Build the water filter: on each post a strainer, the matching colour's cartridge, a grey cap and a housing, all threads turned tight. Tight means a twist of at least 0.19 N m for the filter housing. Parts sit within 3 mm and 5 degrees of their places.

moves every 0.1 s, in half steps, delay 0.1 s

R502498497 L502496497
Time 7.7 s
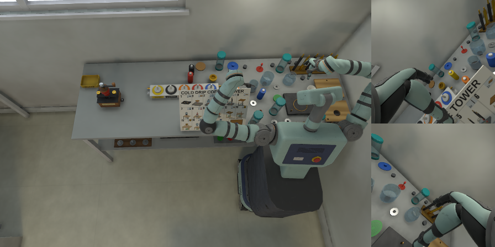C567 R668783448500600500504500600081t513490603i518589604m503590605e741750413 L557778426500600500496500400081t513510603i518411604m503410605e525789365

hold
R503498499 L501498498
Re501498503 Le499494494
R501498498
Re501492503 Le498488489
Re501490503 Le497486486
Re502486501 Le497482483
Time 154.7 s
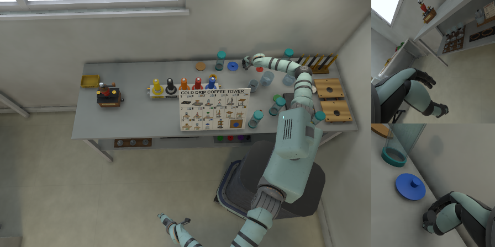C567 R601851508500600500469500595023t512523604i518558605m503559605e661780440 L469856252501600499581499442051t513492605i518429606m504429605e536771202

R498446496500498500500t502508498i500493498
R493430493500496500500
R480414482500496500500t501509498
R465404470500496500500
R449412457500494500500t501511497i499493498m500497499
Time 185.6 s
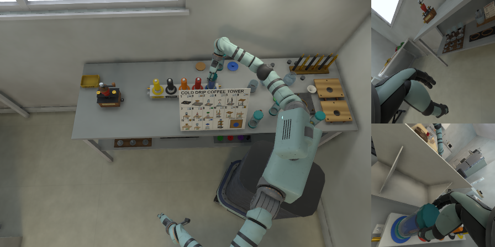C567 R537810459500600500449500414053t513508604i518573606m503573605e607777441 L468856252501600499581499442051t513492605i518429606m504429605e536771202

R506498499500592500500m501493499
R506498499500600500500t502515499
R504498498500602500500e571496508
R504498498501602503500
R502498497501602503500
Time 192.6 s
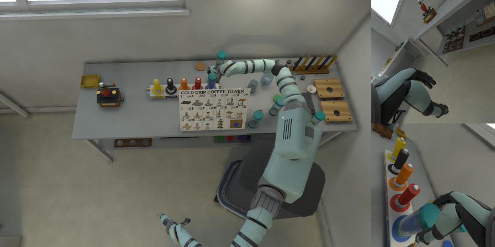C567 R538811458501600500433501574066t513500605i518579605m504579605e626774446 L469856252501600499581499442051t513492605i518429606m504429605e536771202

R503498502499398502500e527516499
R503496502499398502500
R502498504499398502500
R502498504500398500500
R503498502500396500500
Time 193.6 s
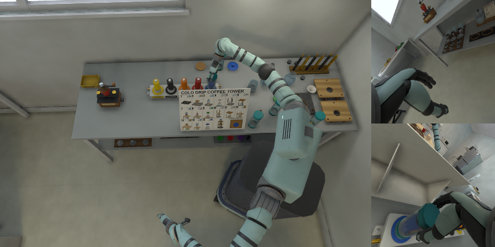C567 R537811459499600499449499414060t513503605i518576605m504575605e609777442 L468856252501600499581499442051t513492605i518429606m504429605e536771202

Rt500504500m499500500
Rt500504500m500501500
Ri500495500m500498500
R503496499500506500500t500508500i500491501m501495500
R504498498500530500500t501513499i500487500m501492499
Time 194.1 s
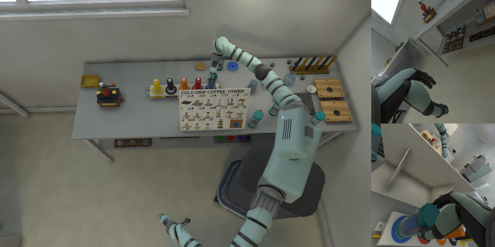C567 R537811459500600499456499410055t513507605i518575605m503575605e604775440 L469856252501600499581499442051t513492605i518429606m504429605e536771202

R506498499501556498500t501514499
R506498499500580500500t502515499i499489499m500493499
R506498499502598501500
R506498499502604501500
R506498499499604502500
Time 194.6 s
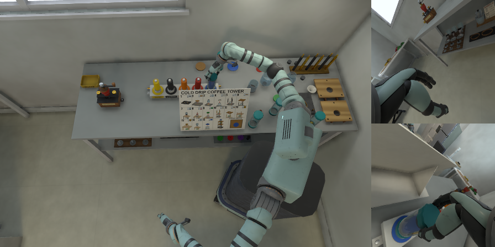C567 R538811458501600501409501458053t512508605i518573605m503573605e622779445 L469856252501600499581499442051t513492605i518429606m504429605e536771202

R504498498499604502500e546480506
R502498497502604501500
R502498497502604501500
R502498497499604502500
R501498498499604502500
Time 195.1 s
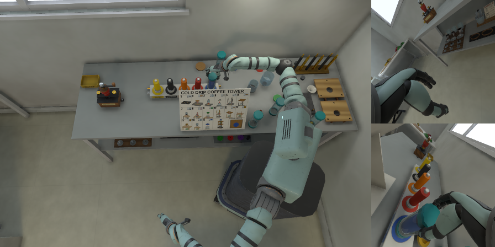C567 R538811458501600500416501554053t512508605i518574605m503573605e632773446 L468856252501600499581499442051t513492605i518429606m504429605e536771202

R501498498502604501500
R499498497503604499500
R498498499501600498500t502510500i499492500m500495500
R500498500500584500500t500503500i500498500m500499500
R501498498502564501500t500499500i500501500m500501500
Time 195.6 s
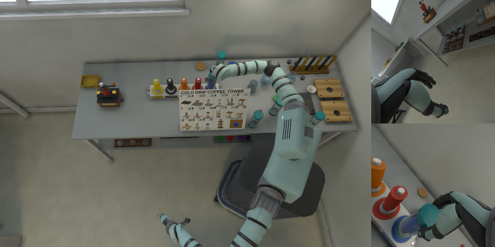C567 R537811458500600499495501600053t513507605i518573605m503573605e615772444 L468856252501600499581499442051t513492605i518429606m504429605e536771202

R501496498503536499500t500499500i500502500m500502500
Rt500498500i500502500m500502500
Ri500502500m500502500
Rt500495500i500504500m500505500
R503498499500498500500m500503500
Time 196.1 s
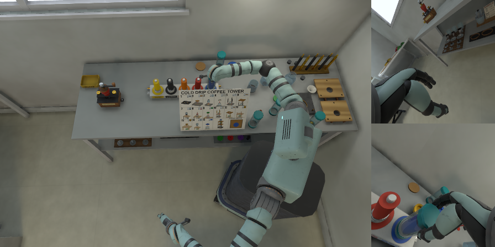C567 R537811458500600501518499598059t512505605i519577605m503576605e608770442 L468856252501600499581499442051t513492605i518429606m504429605e536771202

R503498499500480500500t500496500i499502500
R503498499500454500500i499500500
R504498501499428502500
R506498502497410501500
R506496502500402500500
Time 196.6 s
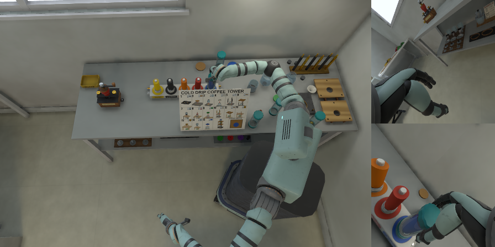C567 R537811458500600500485500599066t512500605i518579605m503579605e615773444 L468856252501600499581499442051t513492605i518429606m504429605e536771202

R504496501500398500500
R504498501499398502500
R503498502499398502500
R503496502499400502500
R503496502499400502500
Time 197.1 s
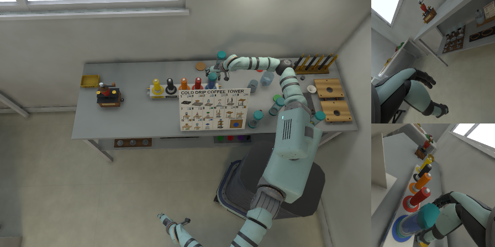C567 R538811458501600501406501535066t512500605i518579605m503579605e632774446 L469856252501600499581499442051t513492605i518429606m504429605e536771202

R503498502499400502500
R502498501499398502500
R502498501500398500500
R502496501500400500500i500497500m500498500
R500496500500412500500t501506500i500494500m500495500
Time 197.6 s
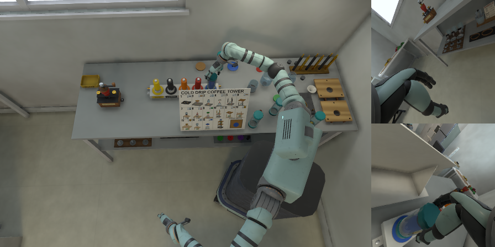C567 R538811459500600500418500443066t512500605i518579605m503579605e623779445 L469856252501600499581499442051t513492605i518429606m504429605e536771202

R500496500502430501500t501509500i500494500
R503496499503458499500t500505500i500494500m500495500
Rt500503500i500499501m500495500
R506496499t500498500i500499501m501498500
Rt500505500i500495500
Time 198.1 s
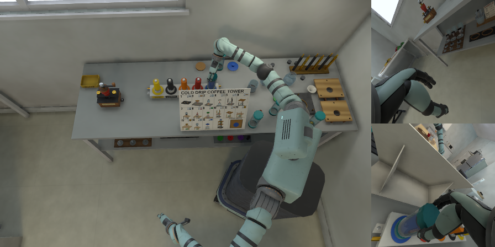C567 R537811459499600500450500413055t513506605i517575605m503573605e607776441 L468856252501600499581499442051t513492605i518429606m504429605e536771202

Rt501512499i500490499m501497499
R504498501500520500500t501522497i500484499m500492499
R504498501500544500500t502533493i500477497m500488498
R506498499500566500500t503533493i499476497
R506498499500584500500t504534492i499474496m500486498
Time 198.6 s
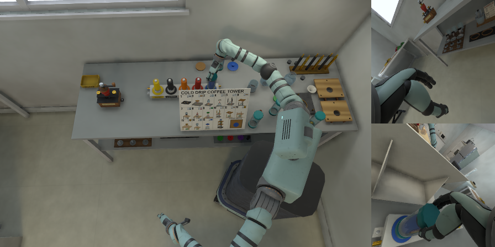C567 R538811459500600500432500427052t511509605i518573605m503573605e612778443 L468856252501600499581499442051t513492605i518429606m504429605e536771202

R504498498500592500500
R503498499499594502500
R504498498499594502500e549482506
R504498498500594500500
R503498499501582503500t508534491i498475496
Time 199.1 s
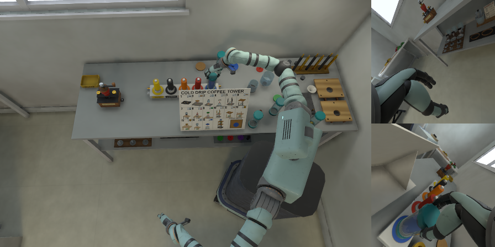C567 R538811458501600500400501505051t508509605i519572605m503573605e632776446 L469856252501600499581499442051t513492605i518429606m504429605e536771202

R503498499501566503500
R503498502500562500500t514534492m499485497
R503498502500498500500t520534492
Rt524533492m499484497
Rt523534491i494476495m500485497
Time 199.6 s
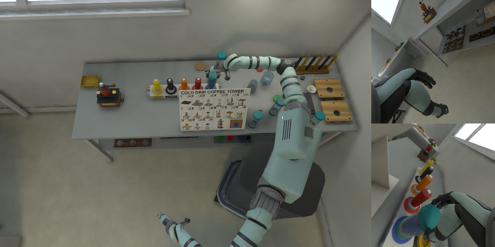C567 R537811458500600500406500535050t503509604i522571606m503573605e633772446 L468856252501600499581499442051t513492605i518429606m504429605e536771202

hold
hold
R502496497t516532493i496476496m500487498
Rt510515499i497490499m500494499
Rt501500500i500501500m501500500
Rt500499500m500501500
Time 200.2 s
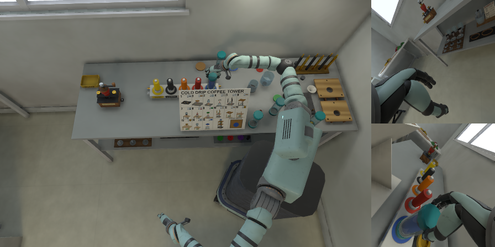C567 R537811458500600500406500534051t504509604i521572605m503573605e634772446 L468856252501600499581499442051t513492605i518429606m504429605e536771202

Rt501498500i500501500m500501500
R503496499t501498500i500502500m500501500
Rt501497500i500503500m500503500
R503492499t504490500i498510500m500510500
R503476499t506491500i497509500m501510500
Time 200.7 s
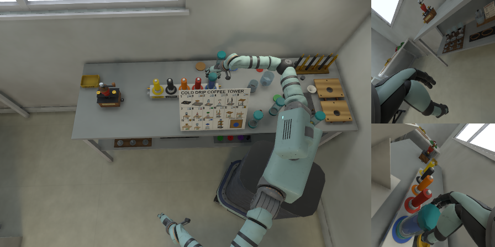C567 R538811458500600500407500536059t504505604i522576605m503577605e634772446 L469856252501600499581499442051t513492605i518429606m504429605e536771202

R505462503500502500500t508504501i496496500m501496500
R520460520500510500500t505509501i498489500m501489500
R539464542500520500500t503511501i499489500
R563474565500530500500t501504500i500492500m500494500
R582484583500536500500t501503500i500496500m500495500
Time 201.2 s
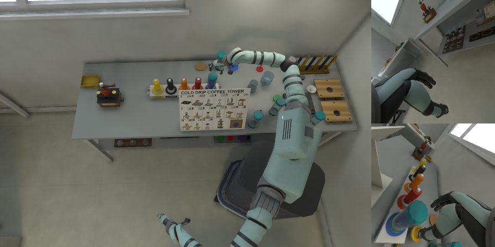C567 R543803464500600500411500546052t512508605i518572606m504573606e637767447 L468856252501600499581499442051t513492605i518429606m504429605e536771202

R590490585500538500500t500499500i500501500m500499500
R595494581500538500500t500504499i500498499m500498499
R598498576500538500500t500501500i500498500m500498500
R600498570500538500500t500503500m500498500
R606502565501538498500t500499500
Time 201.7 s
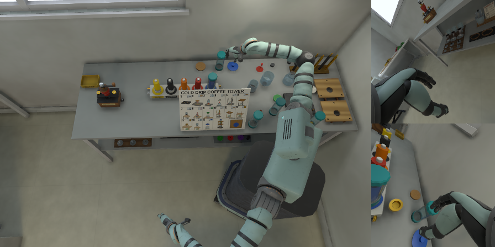C567 R569801487499600499434500575045t513511605i518568605m504569605e653754443 L469856252501600499581499442051t513492605i518429606m504429605e536771202

R609504560501538498500m500499500
R611508554501538498500t500499500
R612512547501538498500
R614516541500538500500
R617520536500538500500
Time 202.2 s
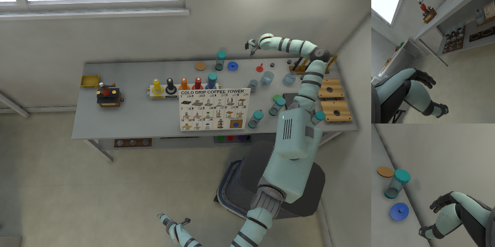C567 R596804501500600500462500592045t513510605i518568606m504568605e661738436 L469856252501600499581499442051t513492605i518429606m504429605e536771202

R616526531501538498500
R615532525501538498500
R615542518500538500500
R611552513500538500500
R600566508499538497500
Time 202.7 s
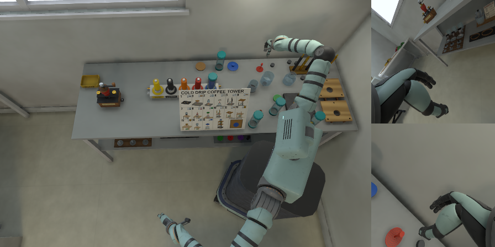C567 R632814510499600500501500600045t513510605i518568606m504568605e662730432 L469856252501600499581499442051t513492605i518429606m504429605e536771202

R588578505499538497500
R565586502501536498500
R545586501500532500500
R525572498500524500500
R509552497501516498500
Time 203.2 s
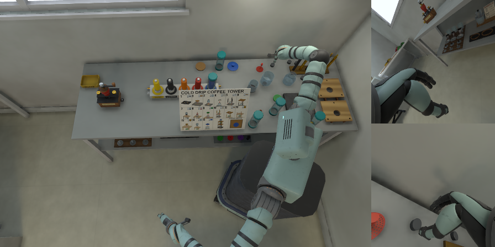C567 R651837511499600500534501594045t513510605i518568606m504568605e663742437 L469856252501600499581499442051t513492605i518429606m504429605e536772202

R501526498501510498500
hold
R499498497
hold
R501500498
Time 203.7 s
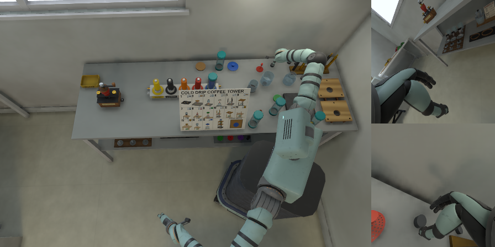C567 R651842511500600500540500592045t513510605i518568606m504568605e664749438 L469856252501600499581499442051t513492605i518429606m504429605e536771202

R502516501
R502530501t500503500i500497500m500497500
R500534500m500499500
R501528498t500507499i500495499m500497499
R501518498t500504500i500496500m500495500
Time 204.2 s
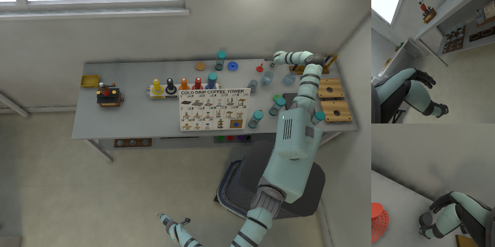C567 R651849511500600500540500592041t513512605i518565606m504566605e664755439 L469856252501600499581499442051t513492605i518429606m504429605e536772202

R501508498t500508500i500491500m500490500
Rt500507500
Rt500504499i500497499m500500499
Rt500499500i500498500m500498500
Rt500501500i500498500m500499500
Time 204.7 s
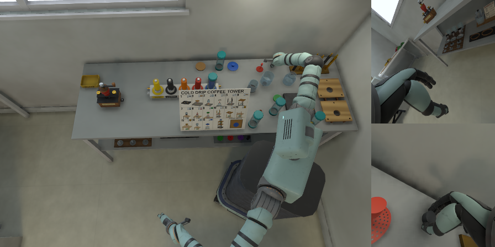C567 R651852511500600500540500592026t513520604i518558605m504559605e664757440 L469856252501600499581499442051t513492605i518429606m504429605e536771202

Rt500505499i500494499m500496500
R501494498t501510498i499493498m500496499
R501482498t501511498i499492498
R501464498t501511498m500497499
R498444499500498500500
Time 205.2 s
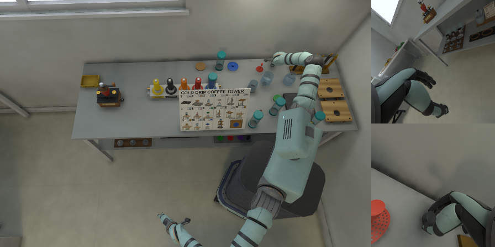C567 R651849511500600500540500592022t513521604i517555605m504556605e664756439 L469856252501600499581499442051t513492605i518429606m504429605e536772202

R491426499500494500500m500496499
R473406497500488500500
R454392496499480502500
R435396498499470502500
R417408496500462500500
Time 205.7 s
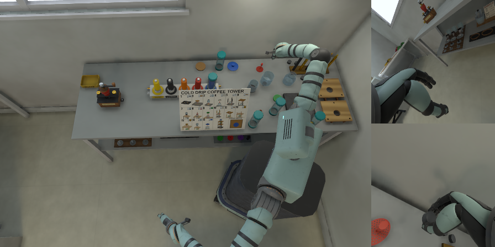C567 R643826511500600500528500596022t513521604i517555605m504556605e663739435 L469856252501600499581499442051t513492605i518429606m504429605e536772202

R405422492500456500500
R397434490499452502500
R390446485499450502500
R386454480499448502500
R386464478499444502500
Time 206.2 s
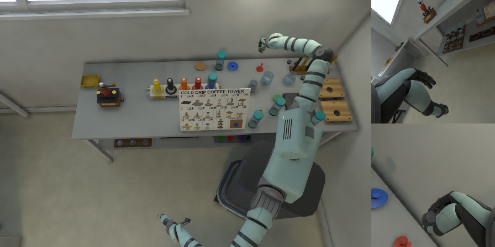C567 R614807508500600500484500599022t513521604i517555605m504556605e662732433 L469856252501600499581499442051t513492605i518429606m504429605e536772202

R386470473501444503500
R387476469501444503500
R389480465500444500500
R390484459500444500500
R393486456499448502500e453566529
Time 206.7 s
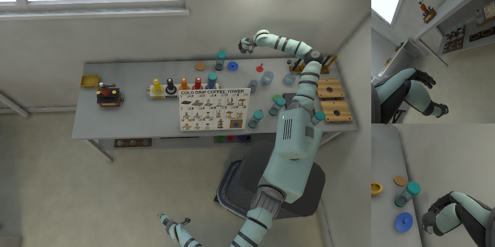C567 R583801500501600500435500576022t513521604i517555605m504556605e659746440 L469856252501600499581499442051t513492605i518429606m504429605e536771202

R393490451499458502500
R394492447501468503500
R394494443501482503500
R395496438
R395498434
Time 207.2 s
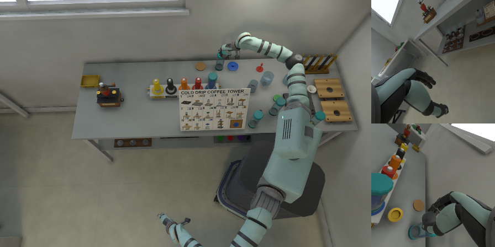C567 R552799486500600500415500553022t513521604i517555605m504556605e642762446 L469856252501600499581499442051t513492605i518429606m504429605e536771202

R398502429
R404506428
R408510425
R417518429
R432524436
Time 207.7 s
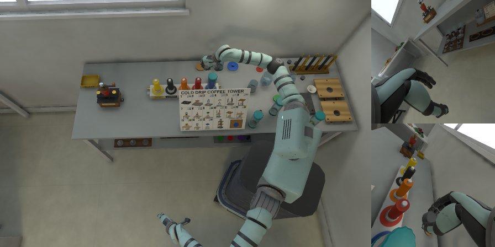C567 R524801466500600500416500554022t513521604i517555605m504556605e619769445 L468856252501600499581499442051t513492605i518429606m504429605e536771202

R456530454
R476532475
R490520489
hold
hold
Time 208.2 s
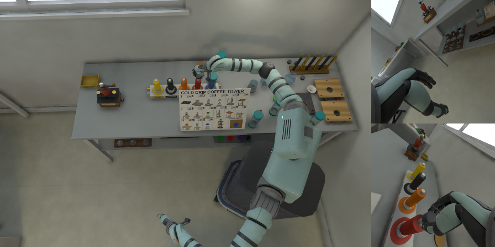C567 R514809457500600500416500554022t513521604i517555605m504556605e609774442 L468856252501600499581499442051t513492605i518429606m504429605e536771202

hold
R504502498t500510498i500493498m500497499
R504508498
R504508498
R503506499
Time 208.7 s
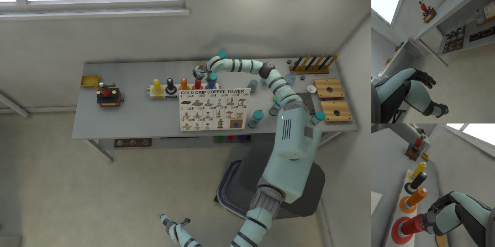C567 R515810457500600500416500554022t512521604i518555605m503556605e609775442 L468856252501600499581499442051t513492605i518429606m504429605e536771202

R503506499500502500500
R503506499
R503506499
R502506501
R502506501
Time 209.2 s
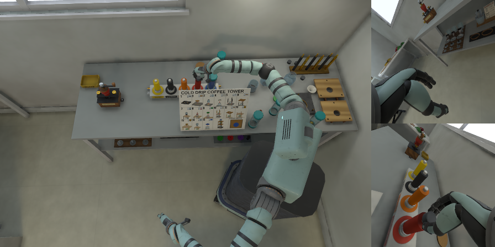C567 R515813457500600500416500554022t512521604i518555605m503556605e609776442 L468856252501600499581499442051t513492605i518429606m504429605e536771202

R503506499
R503506499
hold
hold
R503500502t501508498i500495499m500498499
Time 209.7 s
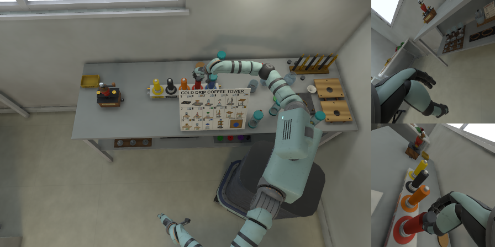C567 R515814457499600500416500554022t511521604i518555605m503556605e609776442 L469856252501600499581499442051t513492605i518429606m504429605e536771202

R503498502t500503500i500498500m500499500
Rt500499500i500501500m500501500
R503498499t500499500i500501500
Rt500498500i500502500m500502500
R503494502t500498500i500503500m500503500
R505482503t500495500i500506500m500506500
R505470503t501505500i500496500m500497500
R503476499t501507500
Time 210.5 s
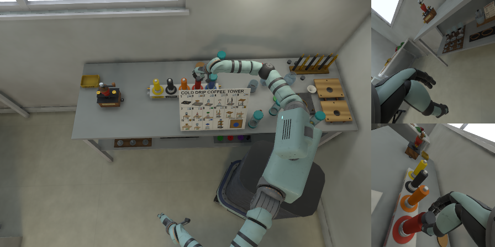C567 R515812457500600500416500554030t511517605i518559605m503560605e609776442 L468856252501600499581499442051t513492605i518429606m504429605e536771202

R503486499m500495500
Rt501506500i500494500m500495500
Rt500505500i500494500m500495500
Rt500505500i500494500m500495500
Rt500505500i500494500m500495500
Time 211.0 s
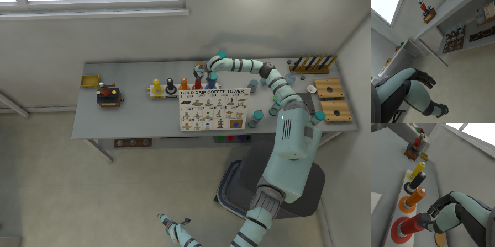C567 R515809457500600500416500554014t513525605i518551606m503553605e609774442 L468856252501600499581499442051t513492605i518429606m504429605e536771202

Rt500505500i500494500m500495500
Rt500505500i500494500m500495500
Rt500505500m500495500
R502498501t500505500m500495500
R502502501t500505498i499496498m500498499
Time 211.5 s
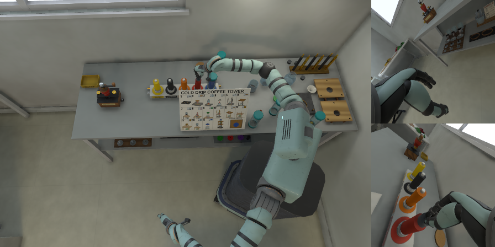C567 R515809457500600500416500554001t513532605i518544606m503546605e609774442 L468856252501600499581499442051t513492605i518429606m504429605e536771202

R503506499t502517493i499489495m500495497
R503510499t502520492i498488495m500494497
R502512501t505531483i497482490m501491495
R502514501t507533479i495483490m501490495
R502518501t506527483i496487492m501491495
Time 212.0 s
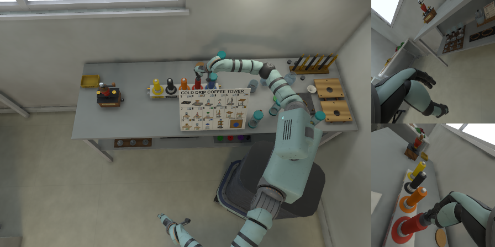C567 R515810457500600500416500554000t511539603i520535603m503541604e609775442 L469856252501600499581499442051t513492605i518429606m504429605e536771202

R502518501t506528481i497483489m500490495
R502516501t506525484i498485490m500491495
R502514501t506522487i498487492m502493497
Rt507525483i498485490m501491496
R502512501
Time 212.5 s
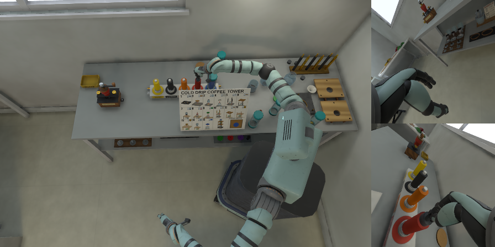C567 R515812457499600500416499554000t512544601i517533601m505541603e609776442 L469856252501600499581499442051t513492605i518429606m504429605e536771202

hold
R502510501i498486491
R502494501t504516490i499493495m499494497
R503474502t502501499i500503501m499500500
R513448506499502502500t501484504i502517504m499510502
R532436509500508500500t501476504i502523504m500512501
